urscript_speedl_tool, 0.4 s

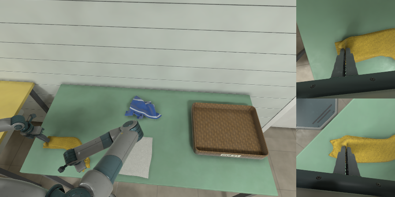R -442 1204 356, -11 98 17, -55 -20 81, 3. L -725 1203 514, 21 98 -1, 98 -21 -4, 3. Base. Camera 1228, -1 81 58, 100 2 0

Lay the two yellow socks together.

speedl(in_tool([0.000, 0.001, 0.000, -0.02, -0.01, 0.00]), a=5) # right
rq_move(181) # right
speedl(in_tool([0.000, -0.001, -0.001, 0.00, 0.00, 0.00]), a=5) # left
rq_move(172) # left
set_base([0.000, 0.000, 0.000])
